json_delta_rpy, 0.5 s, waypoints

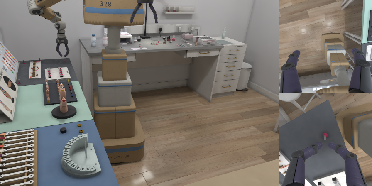R -165 -393 816, 0 0 -100, 30 95 1, 14, tips 0 -16 146, 0 15 146. L 385 136 1187, 0 0 -100, 0 -100 0, 126, tips 0 75 146, 0 -74 147. Base. Camera 1802 -174 1412, -88 19 -43, 19 98 5

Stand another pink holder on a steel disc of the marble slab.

{"right": {"position": {"x": -13.3, "y": -0.3, "z": -6.1}, "rotation": {"roll": -0.4, "pitch": 0.1, "yaw": 3.0}, "grip": 0.10, "index": {"index_x": 0.0, "index_y": -0.5, "index_z": -0.1}}, "left": {"position": {"x": 0.3, "y": -0.3, "z": -0.1}}, "base": {"forward": 0.0, "left": 0.1, "turn_left": 0.1}}
